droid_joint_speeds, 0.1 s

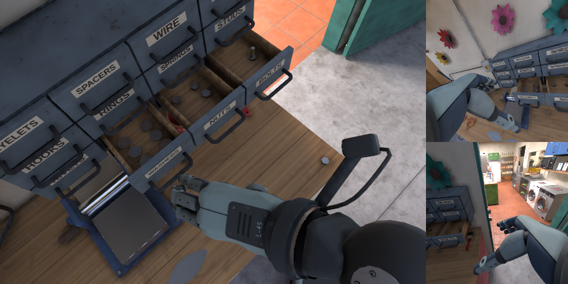R joints 170 27 32 43 71 -65 -20, 477 -320 533, 29 70 -65, 88 -47 -11, 81, tips 13 -10 103, 18 89 104, 3 90 105, -11 90 102. L joints 170 -14 -60 57 -72 -44 86, 478 276 545, 45 -19 -87, -71 -67 -22, 81, tips 13 10 103, 18 -89 104, 3 -89 105, -11 -90 102. Torso joints 702. Camera 390 329 891, 37 -22 -90, -67 -74 -9

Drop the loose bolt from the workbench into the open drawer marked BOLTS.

[0.00, 0.00, -0.01, 0.00, 0.00, 0.00, 0.00, 0.00, 0.000, 0.000, 0.000, 0.000, 0.000, 0.000, 0.000, 0.000, 0.000, 0.000, 0.000, 0.000, -0.01, 0.00, 0.00, 0.00, 0.00, 0.00, 0.00, 0.00, 0.000, 0.000, 0.000, -0.010, 0.000, 0.000, 0.000, 0.085, -0.005, 0.000, 0.045, 0.005, 0.000]
